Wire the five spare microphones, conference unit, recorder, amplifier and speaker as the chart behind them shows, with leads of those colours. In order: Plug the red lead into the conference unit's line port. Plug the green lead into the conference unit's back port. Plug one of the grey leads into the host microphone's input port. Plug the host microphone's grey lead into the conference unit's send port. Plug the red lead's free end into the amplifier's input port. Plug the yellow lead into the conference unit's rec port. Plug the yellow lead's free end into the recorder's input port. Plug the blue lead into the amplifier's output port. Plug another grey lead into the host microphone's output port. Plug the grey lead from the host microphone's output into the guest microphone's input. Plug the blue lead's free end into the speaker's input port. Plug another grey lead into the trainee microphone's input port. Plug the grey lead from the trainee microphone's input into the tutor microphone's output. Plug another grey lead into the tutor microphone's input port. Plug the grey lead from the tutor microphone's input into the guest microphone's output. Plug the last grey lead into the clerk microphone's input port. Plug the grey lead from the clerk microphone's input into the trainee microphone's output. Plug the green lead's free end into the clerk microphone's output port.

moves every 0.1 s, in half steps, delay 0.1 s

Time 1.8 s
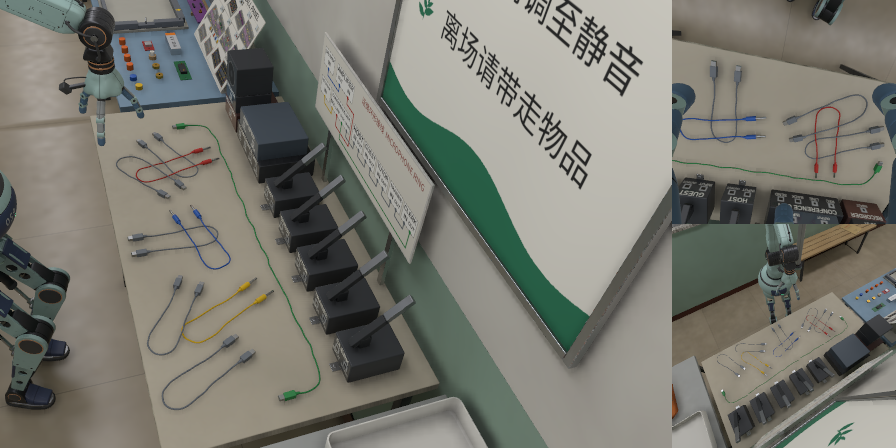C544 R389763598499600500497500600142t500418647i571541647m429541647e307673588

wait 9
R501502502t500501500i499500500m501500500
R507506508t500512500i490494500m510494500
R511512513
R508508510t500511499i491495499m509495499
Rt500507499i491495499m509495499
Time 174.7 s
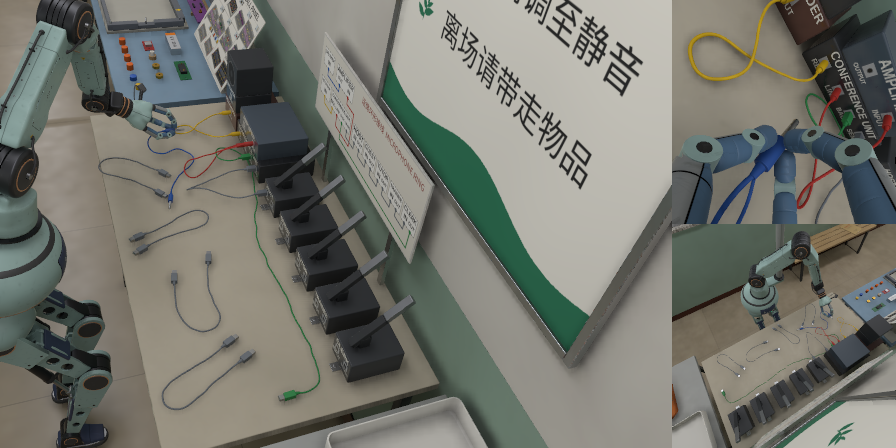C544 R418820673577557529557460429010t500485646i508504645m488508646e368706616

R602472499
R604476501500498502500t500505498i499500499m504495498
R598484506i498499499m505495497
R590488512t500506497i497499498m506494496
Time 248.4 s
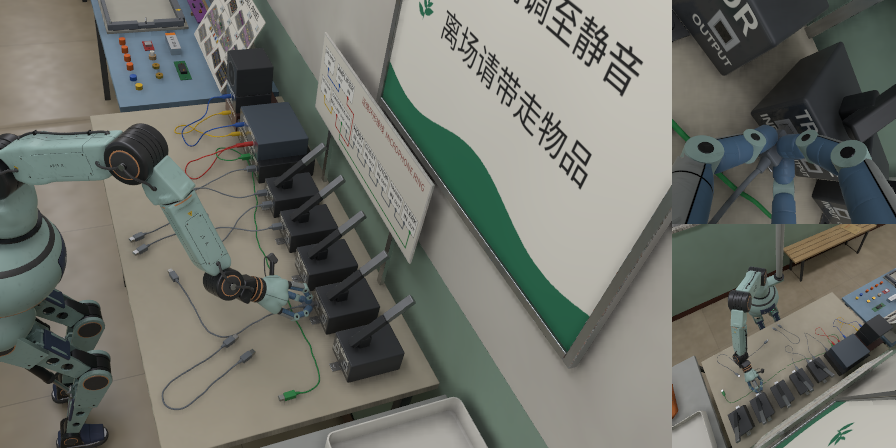C544 R522831521581552528553457427006t500485646i502501641m486507646e424729527

hold
hold
R506500502t499520488i496498498m520479483
R508500502t499526483i488493492m528476475
R512500504t499527482i487493491m529475473
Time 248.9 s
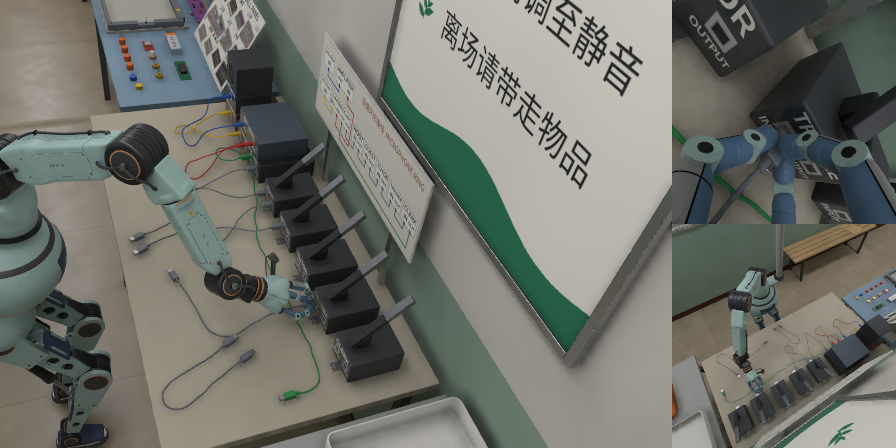C544 R523831521581552528553457427006t500486646i502501641m487507646e424729527

R518502506t499527482
R520504508t499525484i488493491m528476474
R520504508
R516504506t499525484i489493492
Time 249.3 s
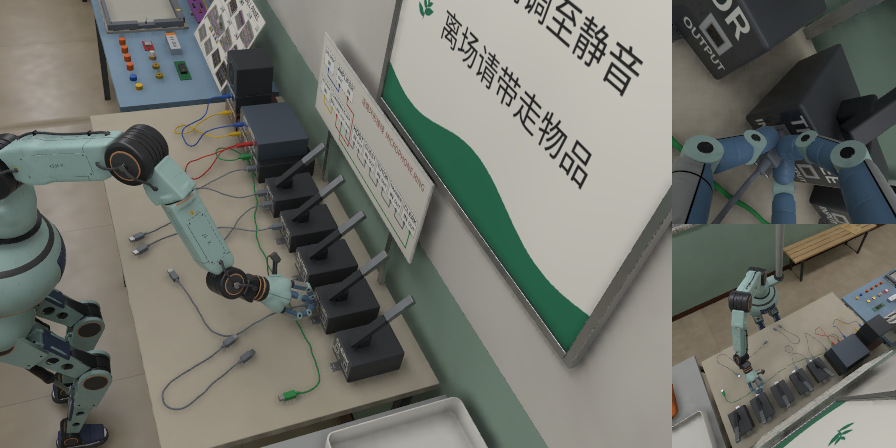C544 R524831522581552528553457427005t500486646i502501640m487507646e425730527

Rt500525485i482490485m531482476
hold
hold
R502500502t500513493i491495493m517490490
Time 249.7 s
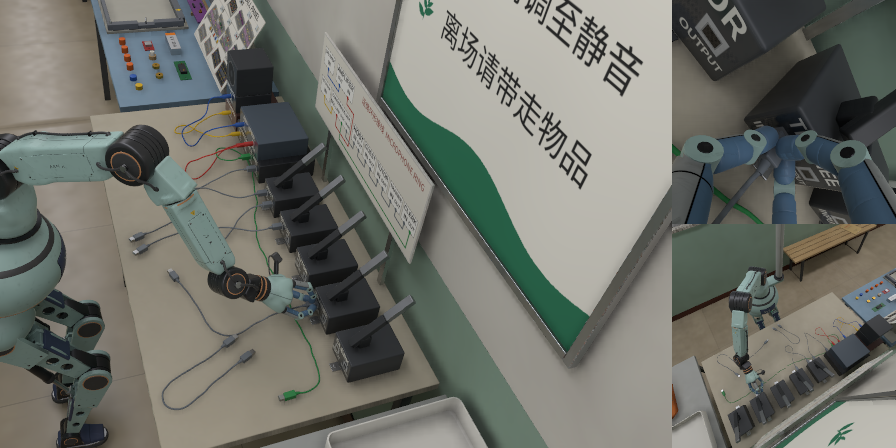C544 R524831522580552528553457427004t500486646i501501640m487508646e425730527

R490496496t500499500i500499500m500499500
R476486492t500497500i502501500m498500500
R460474488500496500500t500496500i504502500m496500499
R430468488498476500500t500492500i512507503m493502499
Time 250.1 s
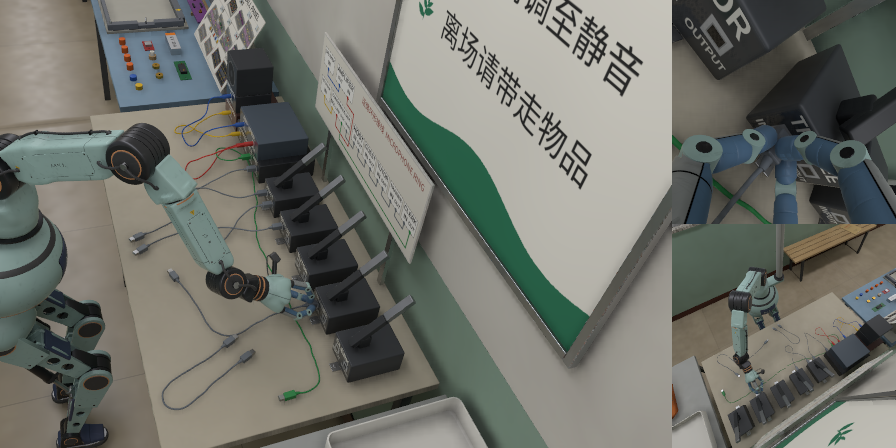C544 R521829521581552528553456428008t500484646i502501640m485510647e422726526

R408472492498456500500i514508505
R402484500500442502500i513508505
R402496508500432504500i510506504m498501501
R410502510500428504500
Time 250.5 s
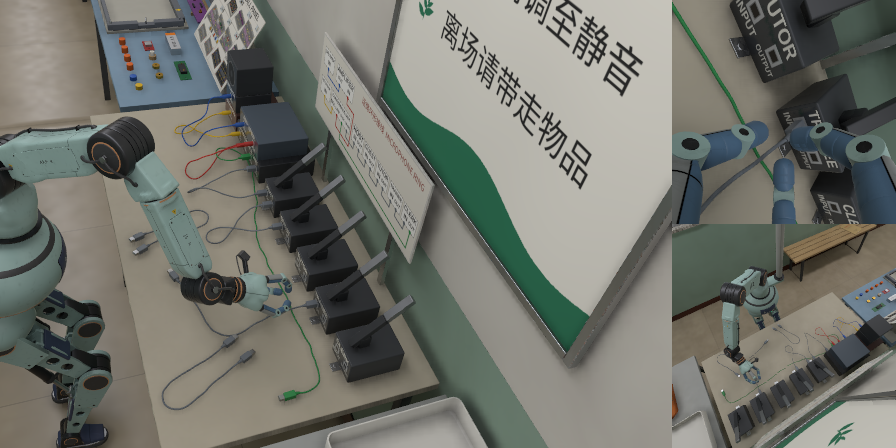C544 R502824521567552552574456449028t500477646i516509645m479512646e417721517

R414504510500426504500
R418504508500428502500t500500501i502501501
R420504510500428502500
R422504510498428504500
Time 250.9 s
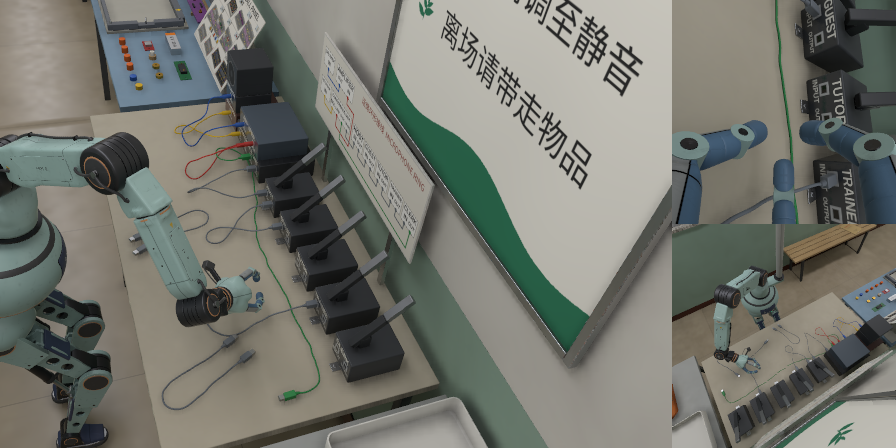C544 R482824524531553579590456494032t500476647i520512646m479512647e417727511

R422504512498426504500
R422502514500428502500
R418502516500428502500
R412504518498426502500
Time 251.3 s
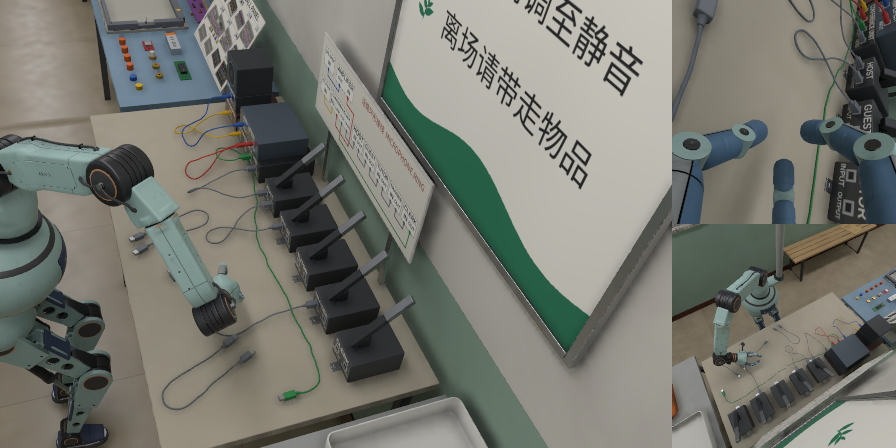C544 R464825527487554583581457540032t500476647i520512647m479512647e420732512

R406506520498428502500
R412518520498440502500
R424530520498454502500
R450534518500472502500
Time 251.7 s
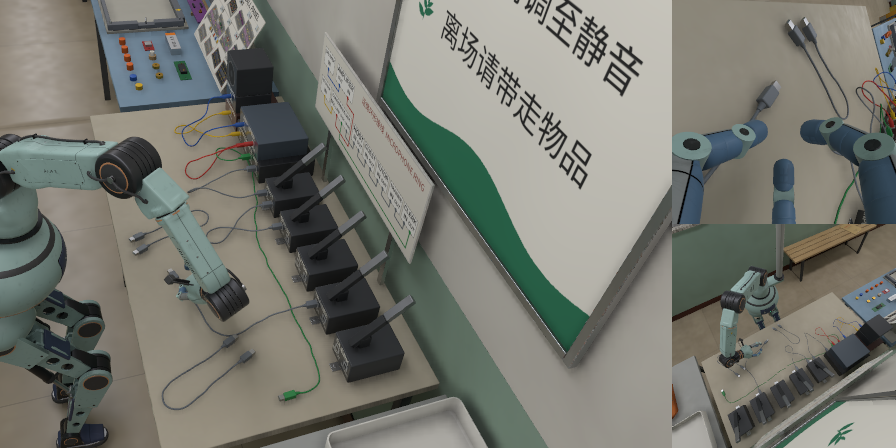C544 R444827531451554568554458573032t500476647i520512647m479512647e422730519

R478532512
R494518504
R498506500
hold
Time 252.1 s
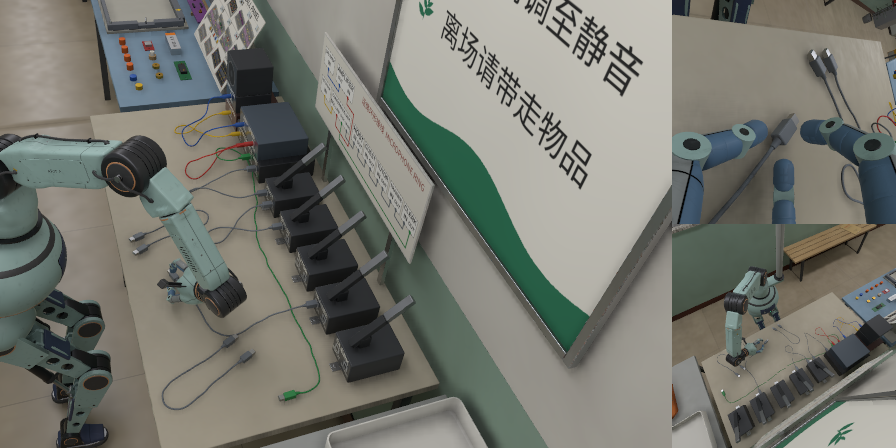C544 R439832533445554564548458577032t500476647i520512647m479512647e424732520

hold
R496504516
R490508532
R486508538
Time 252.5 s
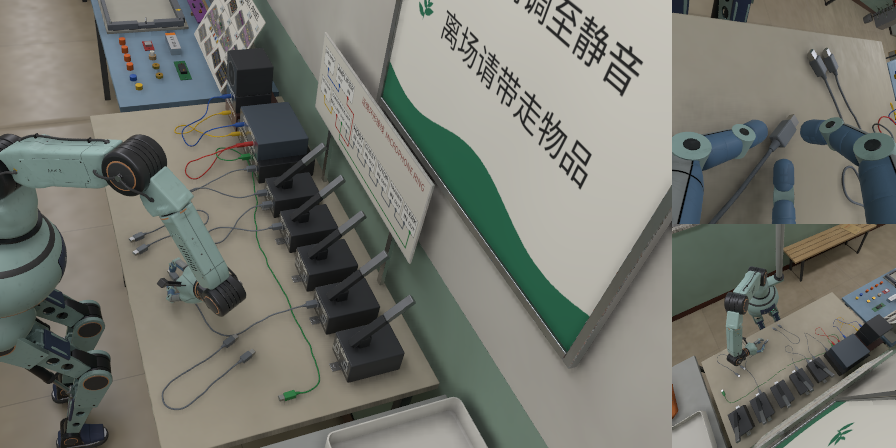C544 R438833536445554564548458577032t500476647i520512647m479512647e424732522

R488510536
R490516526
R494520512t500507500i494497500m506497500
R498516504t500513500i489494500m511494500
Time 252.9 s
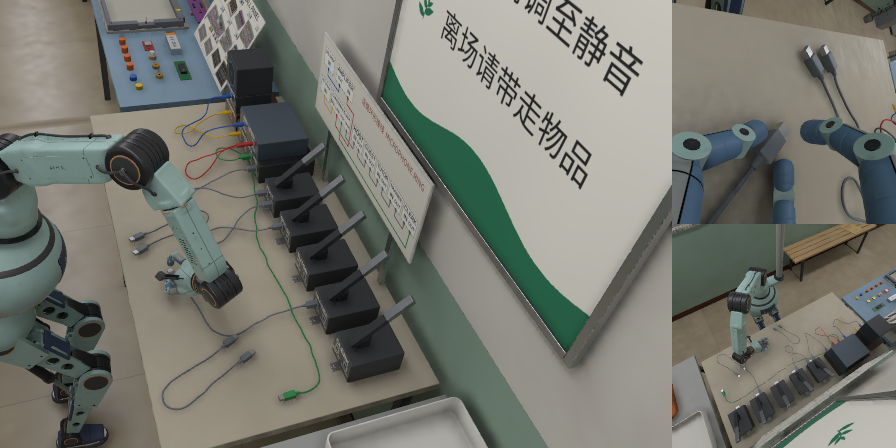C544 R436836542445554564548458577030t500478647i520511647m480512647e425732525

R500512500t500508499i494496499m507496499
R500508500t500507497i491494496m509494496
R500506500t500508495i488493492m513490491
Rt500512493i484491489m518486487
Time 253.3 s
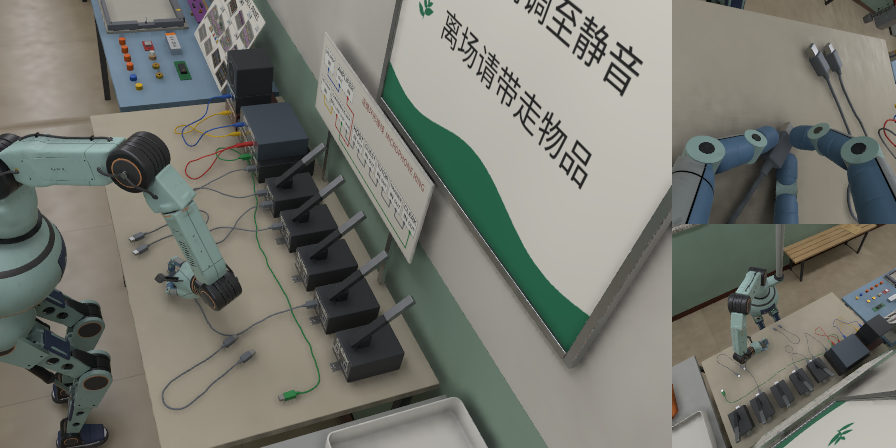C544 R435838542445554564548458577013t500486646i511506645m487511647e425733525

Ri488493492
Rt500512494i491495495m516485489
Rm516484489
hold
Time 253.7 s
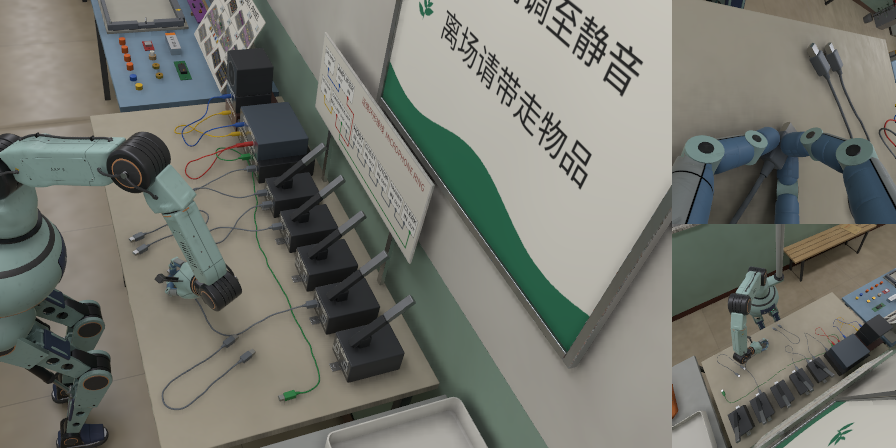C544 R435838542445554564548458577007t500487645i505503642m488511646e425733525

hold
R506486502500508498500
R514468504500520498500
R532452506500538500500t500511495i495498497m513485490
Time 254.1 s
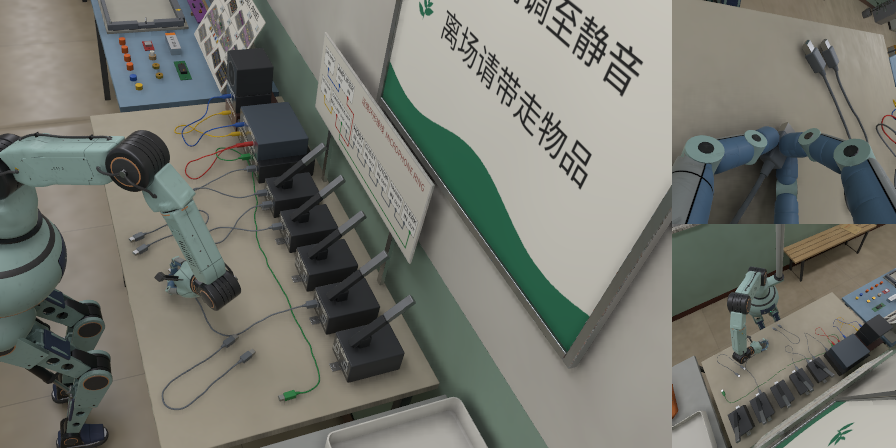C544 R437835543450554567553458573007t500487646i504502642m488510646e424730524

R552446506500554500500t500508496i498500499m510486492
R558456506502564500500t500509496i497500499m511486492
R556472506504568500500t500511494i495499497m513485490
R558482506504570500500t500513493i494498496m515484489
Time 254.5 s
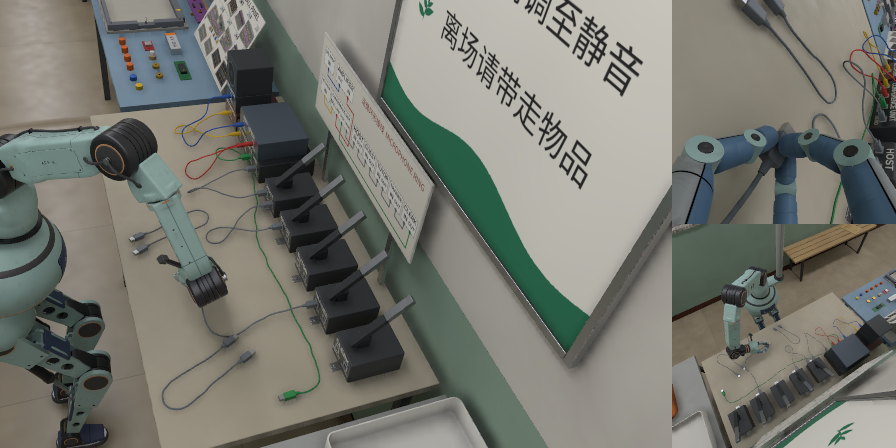C544 R450826545484554583580458543007t500486646i504502641m487509646e418721520

R558488506502570500500t500514493i493497496m516484488
R560490506502572500500i494497496
R562492504502572498500m516483488
R570498500502570498500
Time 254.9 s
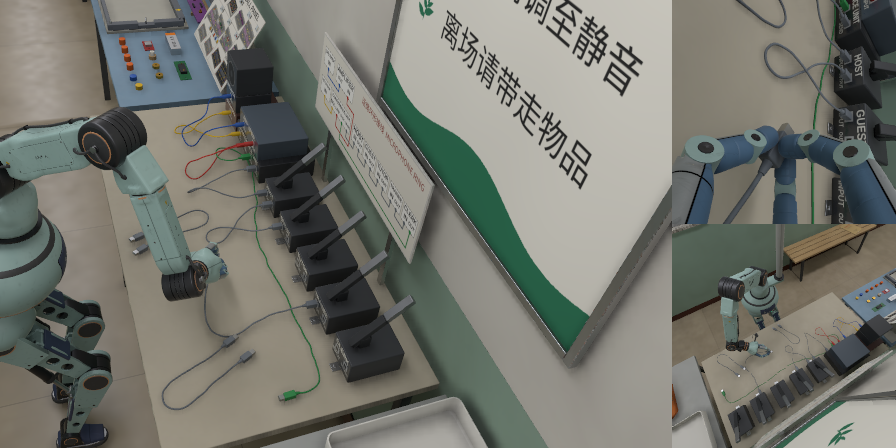C544 R464823546527553580591458497006t500486646i503502641m487509646e414714521

R582502498502572498500
R588504492502570498500
R590508490502570498500
R588514488502568498500i496497497m515483488
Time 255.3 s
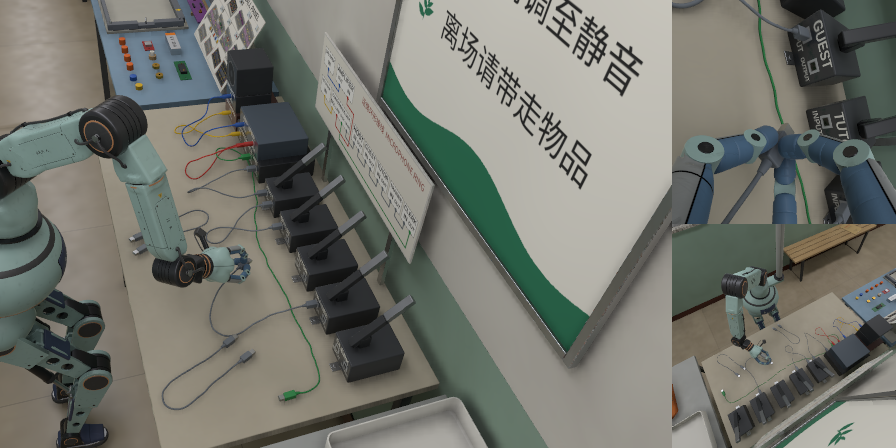C544 R484824543564552557577458452006t500486646i503502641m487508646e415712528

R586518488502564498500
R582522492502548498500
R576524494500532498500
R558520496500518498500
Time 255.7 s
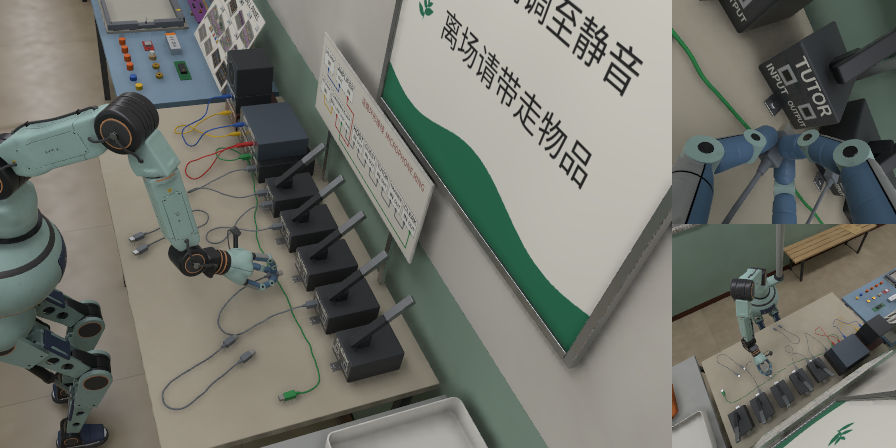C544 R502829540580551532555459427006t500486646i503502641m487508646e420718535

R536514498500510500500i497498498m515482487
R516508500
Rt499510495i503501502m510486492
Rt499510495
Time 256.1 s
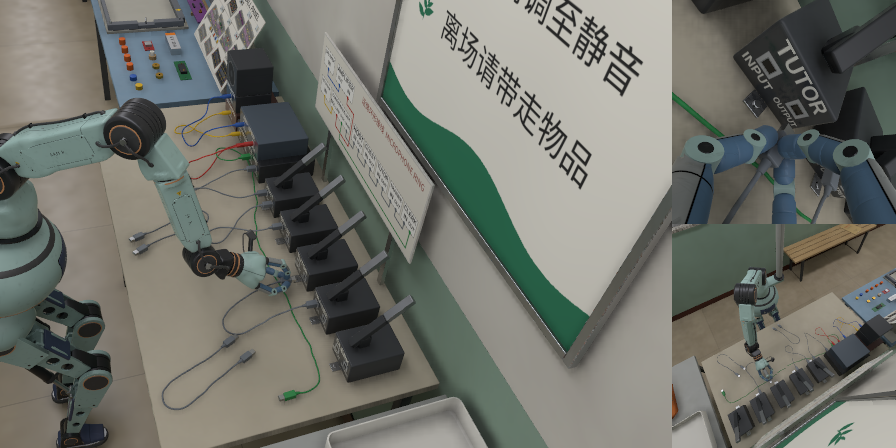C544 R507831540581551528552459425006t500486646i503502641m487508646e422720536

Rt499511495m511486492
Rt500512494i497498498m512487492
R502500500t500508496i500501500m508492495
R512498508498498502500
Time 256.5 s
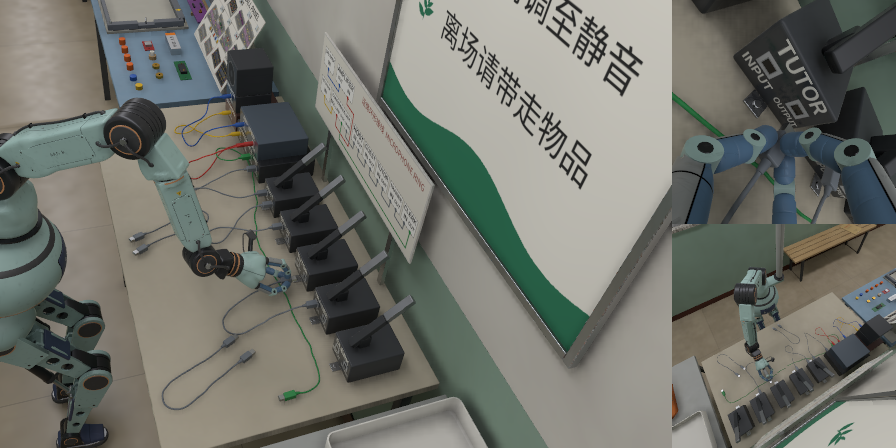C544 R507831540581551528552459425007t500485646i504502641m487508646e422720536

R524494516496494504500t499508496i503502502m508490495
R524496514i501501501m508490495
R516502506
R514506502500500502500
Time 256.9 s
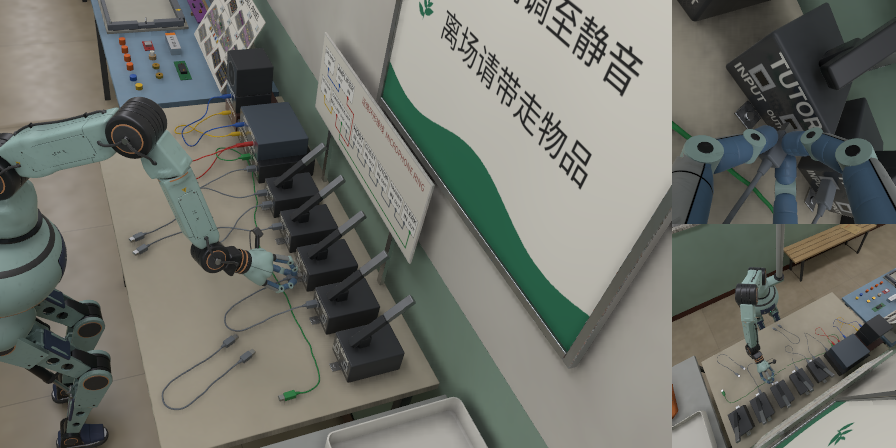C544 R511831542580553529555458427009t500486646i506504643m487509646e422721538

R512506500
R512502502
R510498504
Ri499499499m509490494
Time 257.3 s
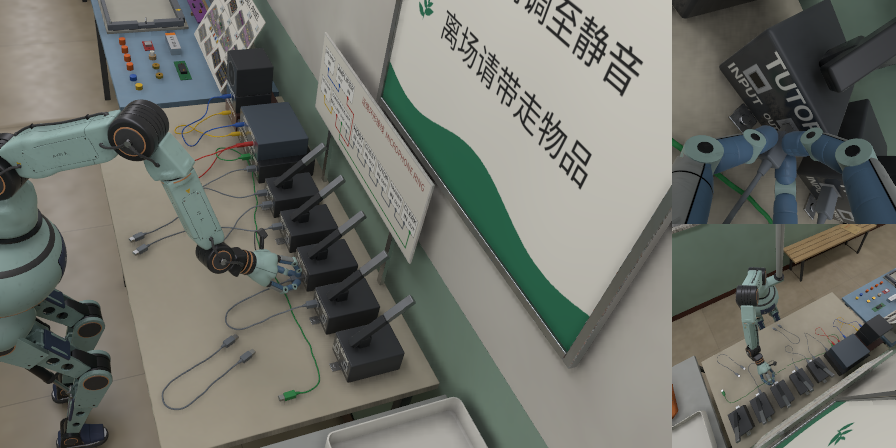C544 R514832542579554529555459427009t500486646i506504643m487509646e423722538

Rt500509496i497498498m510489493
Rt499511495i495497497m512487492
Rt499512494i494497496m513486491
R504500502t499515492i493496495m516484488
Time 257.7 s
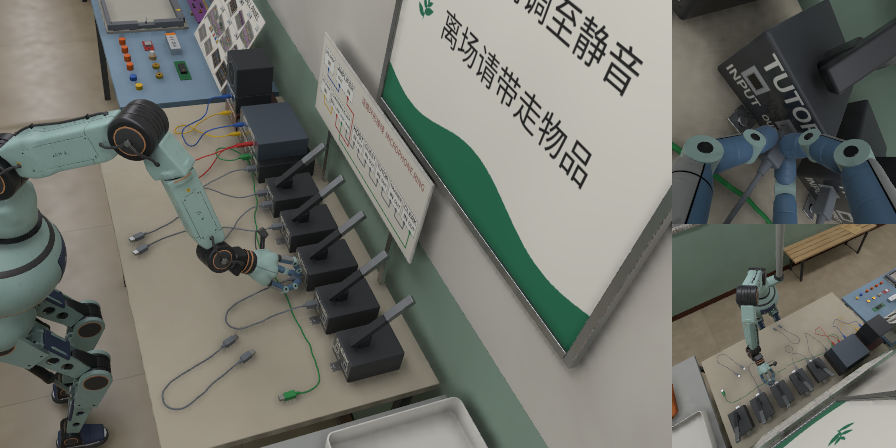C544 R514831543579554529555459427007t500486646i504502641m487509646e423722538

R508500504t499523486i484491487m525479479
R510500506t499525485i482489485m528478476
R514500506t499525485
R516502508t499524485
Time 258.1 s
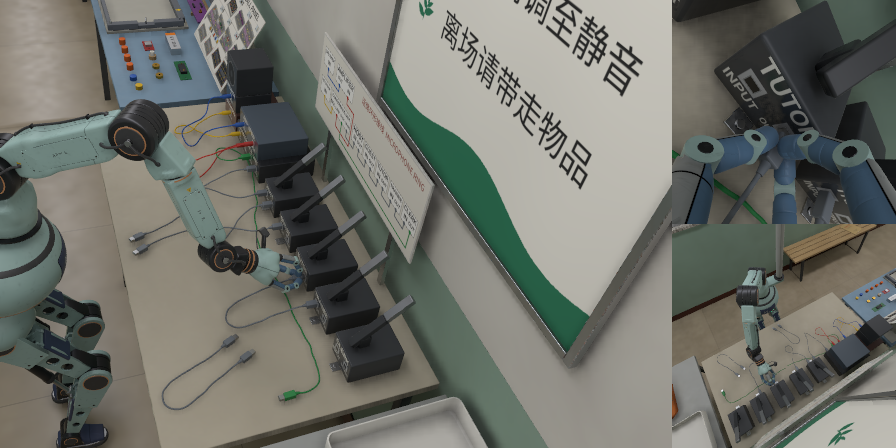C544 R515831543579554529555459427005t500486646i502502640m487508646e423722538

R520504508t499524485
R522504508
R518504508
Ri483490486m530483477
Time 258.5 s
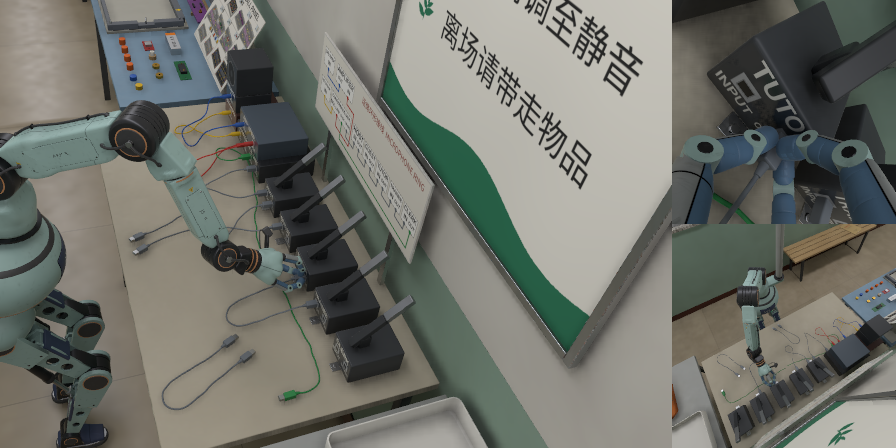C544 R517831544579554529555459427005t500486646i502501640m487508646e424723539

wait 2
R502500502t500514493i490494493m518489489
R490496498t500501499i499499499m502498499
R476486494t500498500i502500500m498500500
R462474490500502498500t500496500i504502500m496500500
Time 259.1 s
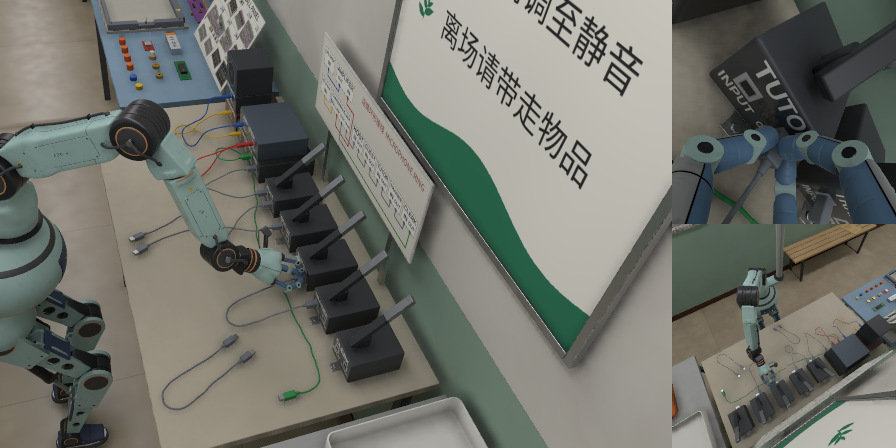C544 R515830543579554529555459427007t500485646i501501639m486510647e423721539

R440468496500514500500t500492500i511507503m493502499
R428472506500528500500t500492501i513508505
R428484518500536500500i513507505m496502500
R432494524500540500500i510505504
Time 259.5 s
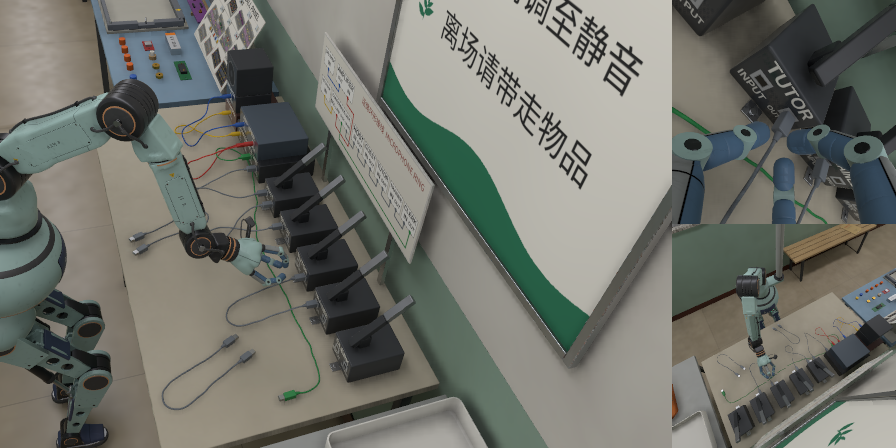C544 R500824544583553515541458419026t500477646i514508644m480512646e416710544

R436500526500544500500
R436502526500546502500i504502502
R440502526500544502500i502502501
R440502528500546500500
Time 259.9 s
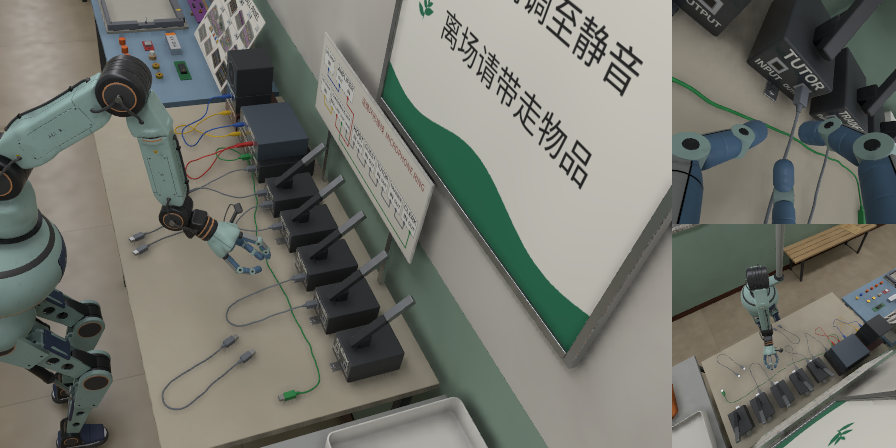C544 R487824548584554488514459410031t500476647i520511646m479512646e412706558

R442502528500548500500i501501500
R444504526500548500500
R446504524500550500500
R446502526500552502500
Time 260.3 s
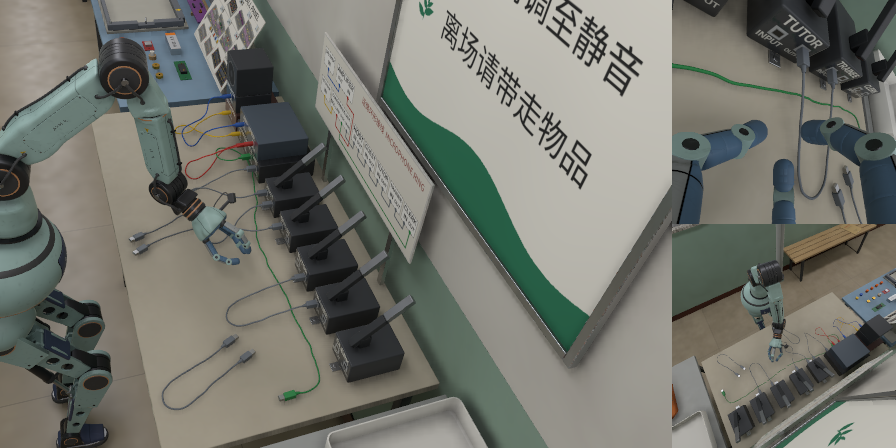C544 R474824552574553460481458411032t500476647i521512646m479512646e409706572

R442502528502554502500
R440504528502554500500
R438504528500558502500
R434502530500564502500
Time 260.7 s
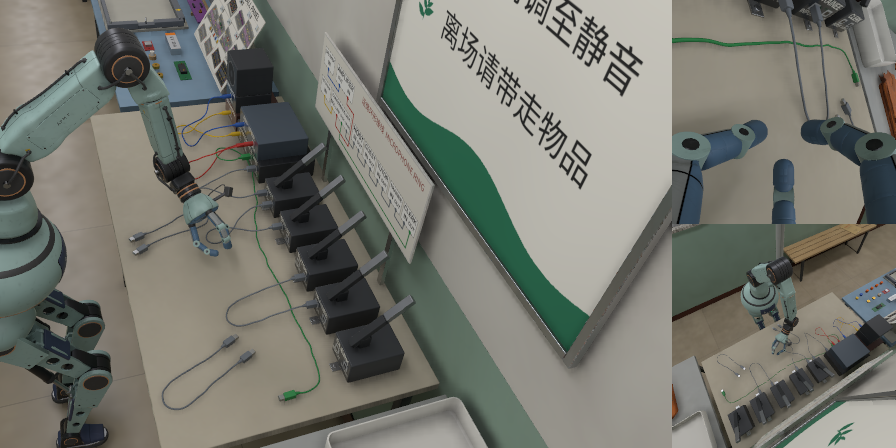C544 R461824557552554434448459425032t500476647i521512646m479512646e406708584

R430502532500566502500
R424504532500570502500
R420504532502570502500
R416504534502572502500
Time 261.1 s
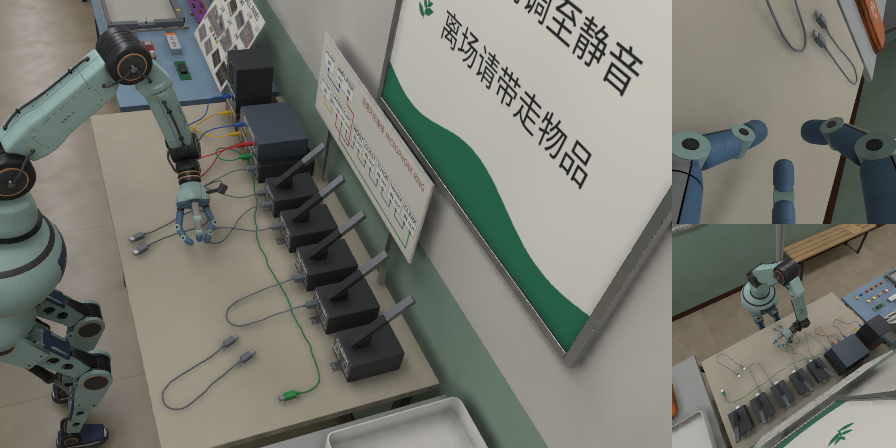C544 R443824563514554417419459459032t500476647i521512646m479512646e405712591

R410504534500572502500
R406508534500570502500
R414518528502558502500
R424532518502546502500
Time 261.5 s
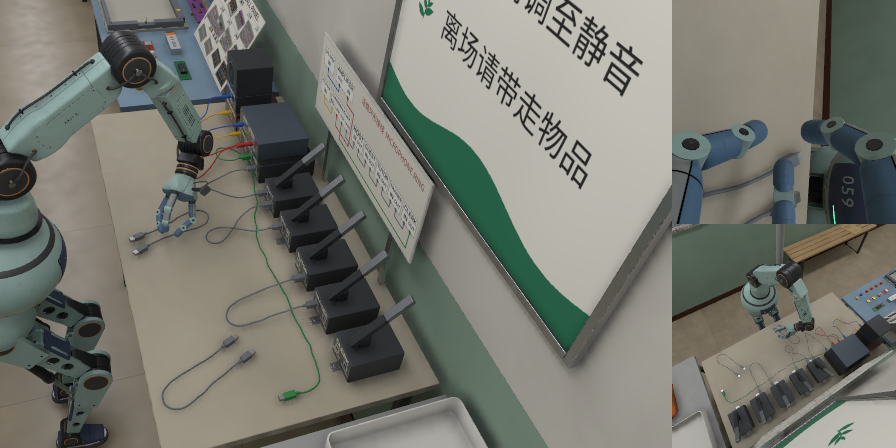C544 R423826570474554420409458501032t500476647i521512646m479512646e407716594

R452536504500528500500
R480532496
R494520496
hold
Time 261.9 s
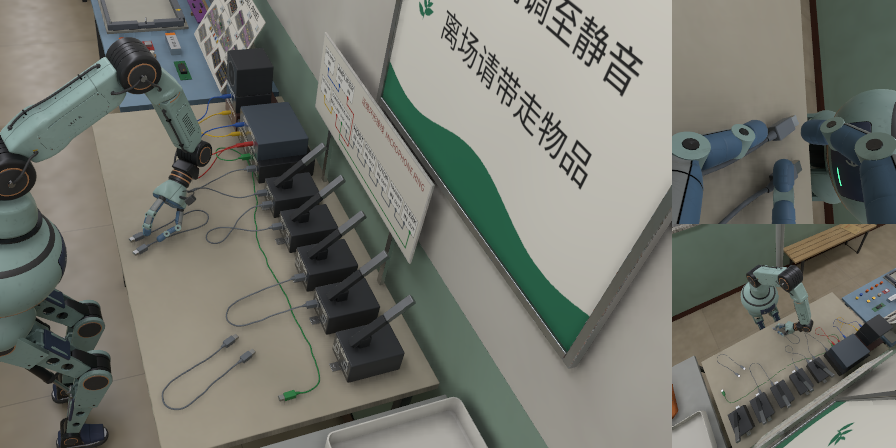C544 R416832570465554424410458512032t500476647i521512646m479512646e409719594

hold
R492502486500508500500
R484506470500516500500
R480506462502518500500
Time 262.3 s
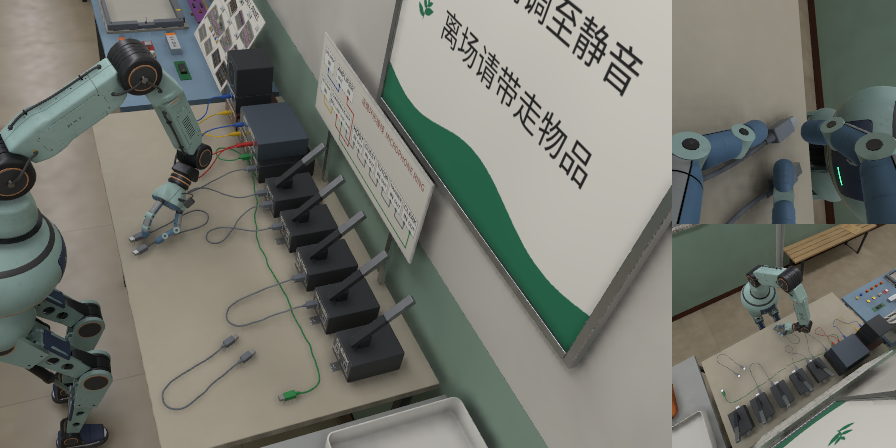C544 R414833567460554426411458518032t500476647i521512646m479512646e410719592

R482506466502516500500
R490510478500510500500
R500514490m499500501
R508514492
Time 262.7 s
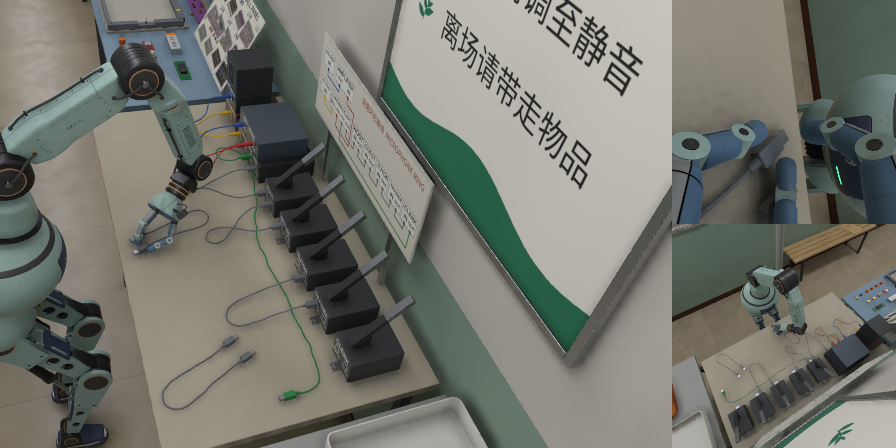C544 R412835562454555430413458524029t500476647i521512646m485512645e412720589

R512510488m493500502
R512510490m491500502
R508512494t500506500i495497500m495498502
R504514498t500512500i490494500m496497501
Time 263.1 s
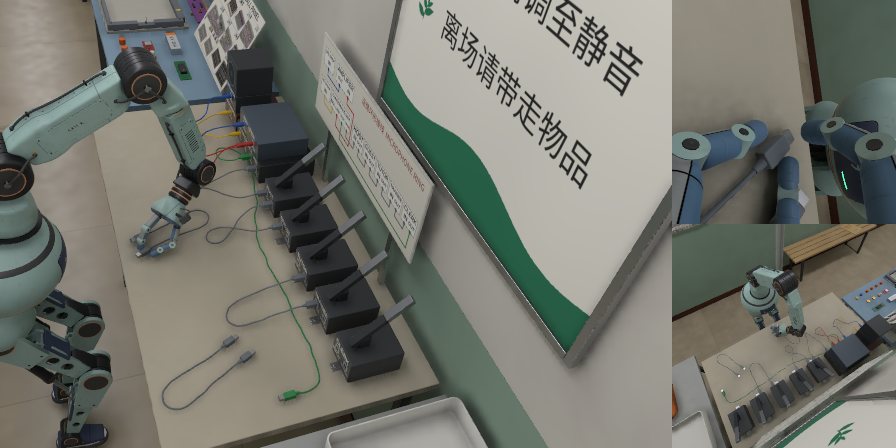C544 R414836560454555430413458524029t500477647i520512646m485514646e414721587

R500514500t500512500i490494500m496497501
R500512500t500502499i497498499m500494500
R498512500t500505496i493496495m507489496
Rt500510493i488493491m513484492
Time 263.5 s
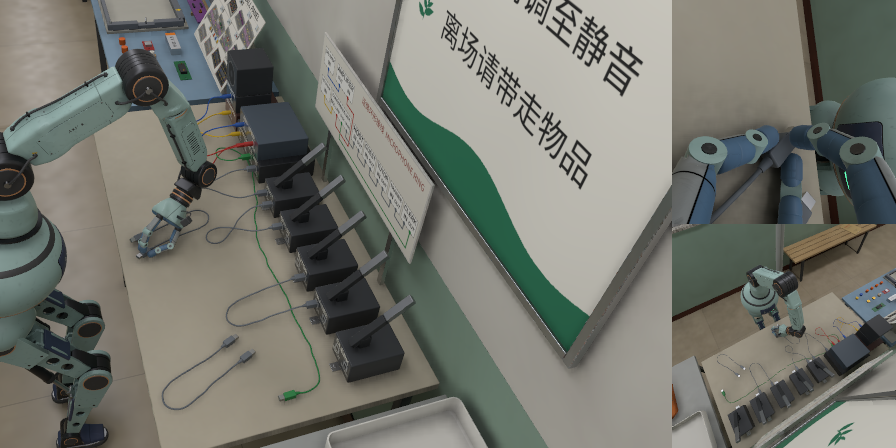C544 R414838560454555431413457524013t500486646i512507645m490513645e415722587

Rt500513493i485491490m513484490
R500506502t500512494i489494493m511485491
Ri492495495
Rm510484491
hold
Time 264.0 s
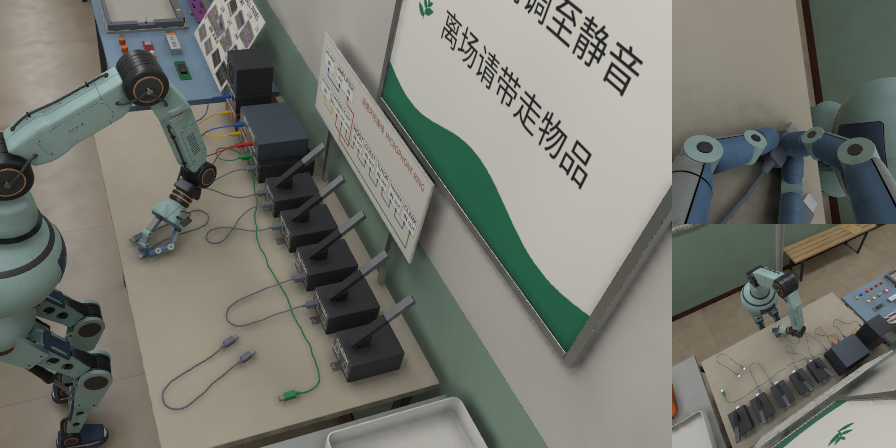C544 R414838560454555430413458524007t500487645i506503641m493513644e415722588

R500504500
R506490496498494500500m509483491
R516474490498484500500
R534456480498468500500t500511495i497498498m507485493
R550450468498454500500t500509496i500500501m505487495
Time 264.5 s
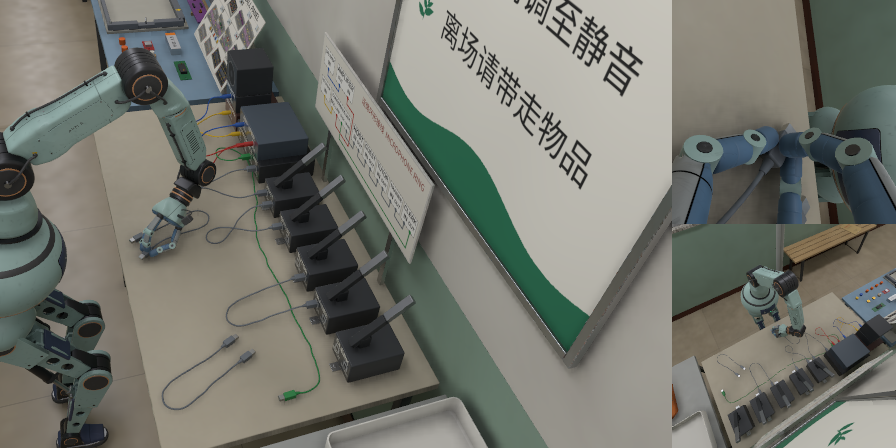C544 R417834558460554426411458517005t500486645i503501640m492511644e412718587

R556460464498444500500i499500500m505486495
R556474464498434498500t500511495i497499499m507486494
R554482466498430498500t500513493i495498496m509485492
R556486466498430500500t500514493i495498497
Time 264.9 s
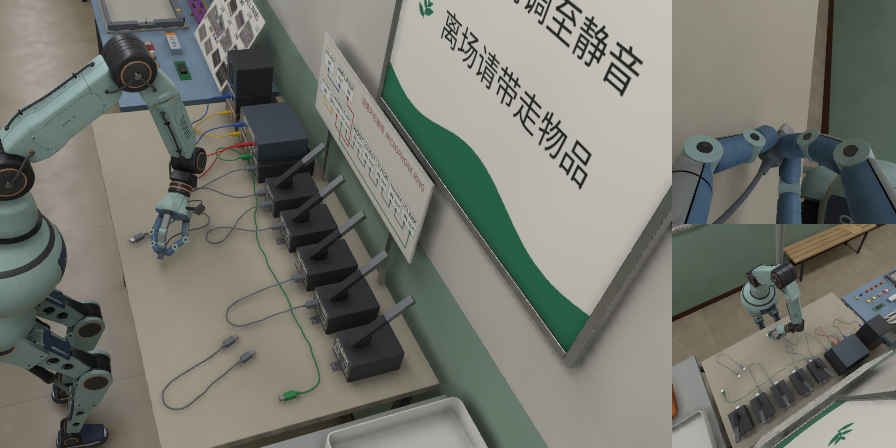C544 R430826550495554416412458478005t500485646i503501640m492511645e407710586

R558490470498430500500i496498497m510485491
R560492472498430498500
R558494478500434498500
R556496482500438498500
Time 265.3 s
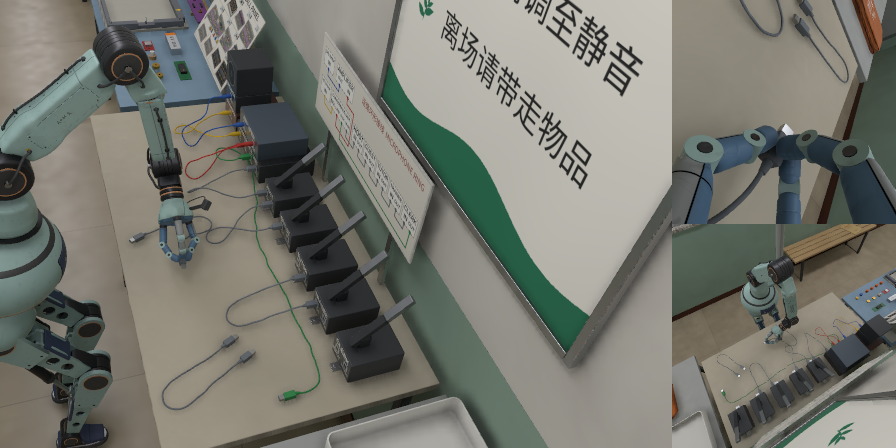C544 R444824543537553424434458438004t500486646i502501640m491511645e405705580

R554498484500442498500i497497498m510484491
R552498486500444498500
R552500488498444498500
R552500492498444498500
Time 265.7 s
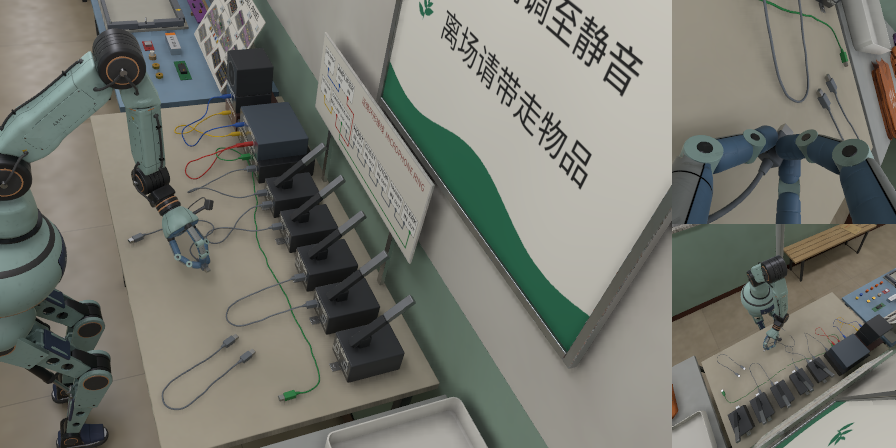C544 R455824541562553442460458418004t500486646i502500640m491510645e407704574

R554502494500444500500
R554502496500446500500
R558502500500446498500
R566504504500444498500i498497498
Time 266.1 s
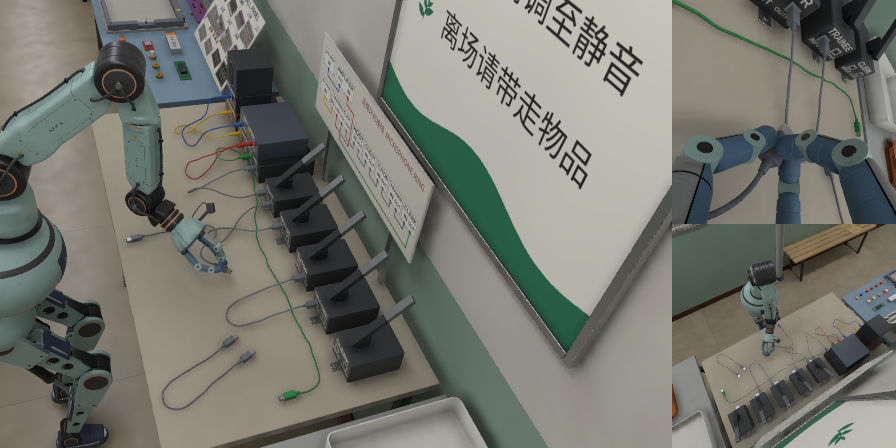C544 R469824541581553475500458409004t500486646i502500640m491510645e411704558

R572506508500442500500
R574510512500442500500
R574510518500444500500
R576512520500446500500
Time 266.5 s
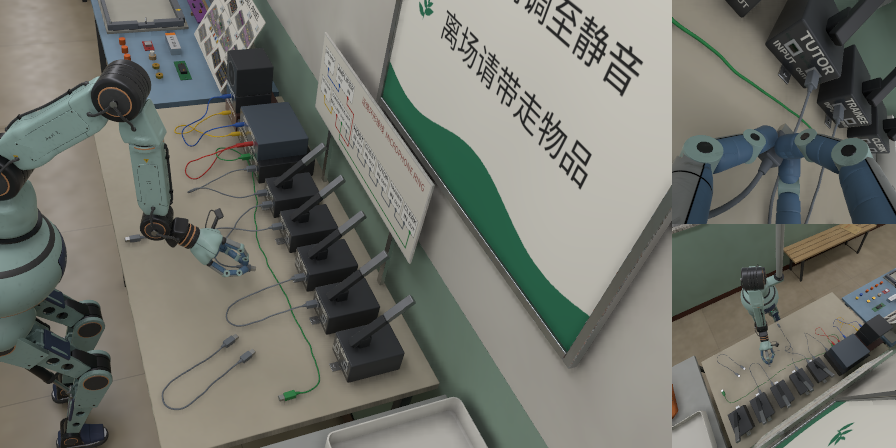C544 R482826544585553506532458415005t500485646i503499639m491510645e414707548

R574516522500464500500
R572520526502482500500
R554518524
R532512514
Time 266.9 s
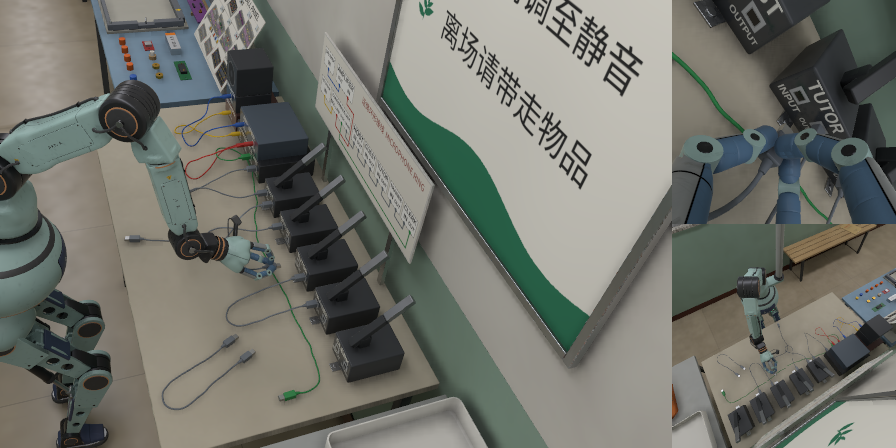C544 R500830550580553529554458427005t500485646i503499639m491510645e420716543

R516504506t500512494i500499500m507485493
R504502502t500510495i503500501m504487495
hold
hold
